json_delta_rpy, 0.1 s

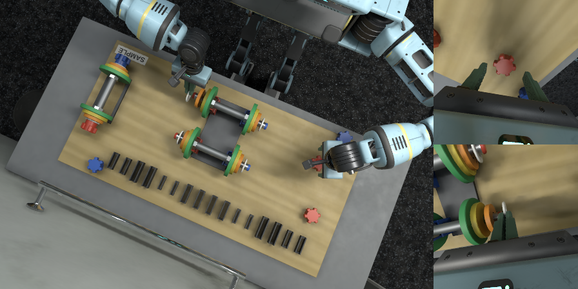R 427 -173 117, 34 0 -94, -1 -100 0, 4. L 465 316 80, 0 0 -100, -93 -37 0, 74. Base. Camera 664 36 1160, -10 -5 -99, -40 92 -1

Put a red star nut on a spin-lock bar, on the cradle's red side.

{"right": {"position": {"x": -1.6, "y": -0.2, "z": -1.6}, "grip": 0.00}, "left": {"position": {"x": 0.0, "y": 0.0, "z": -0.9}, "rotation": {"roll": 0.2, "pitch": -0.1, "yaw": -0.3}}}
